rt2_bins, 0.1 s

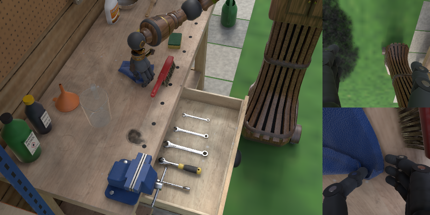R 524 -661 192, 0 1 -100, 32 95 1, 32, tips 0 -25 145, 23 24 146, 0 24 146, -23 24 146. L 435 370 454, 0 0 -100, 0 -100 0, 126, tips 0 76 145, 23 -74 147, 0 -74 147, -23 -74 147. Camera 1517 -176 1350, -58 -23 -78, -32 95 -5

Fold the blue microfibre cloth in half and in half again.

0 128 128 133 128 128 128 190 128 128 128 128 128 128 128 128 128 128 128 128 128 128 128 128 128 128 0 128 128 128 128 128 128 128 128 128 128 128 128
